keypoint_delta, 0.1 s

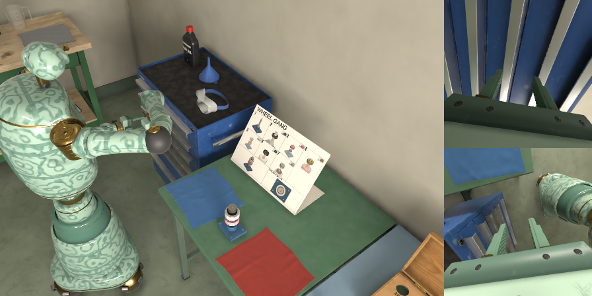R -272 1034 1164, 0 100 1, -82 1 -57, 41. L -453 1287 1596, 82 14 56, 13 -99 5, 56. Base. Camera 2050, 0 68 73, 100 0 0

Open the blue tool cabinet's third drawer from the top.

R500500500 L512534485498492503504493502 B500500500
